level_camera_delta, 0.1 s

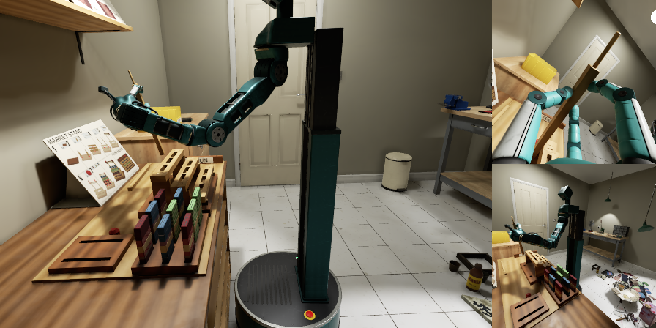R -394 90 1027, 0 -18 98, 98 -18 -3, 33, tips 0 -11 152, 27 16 154, -27 16 153. Base. Camera 472, -1 32 95, 100 3 0

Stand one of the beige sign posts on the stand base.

R500516501500500500485t500517491i487493495m512493495 B500500500
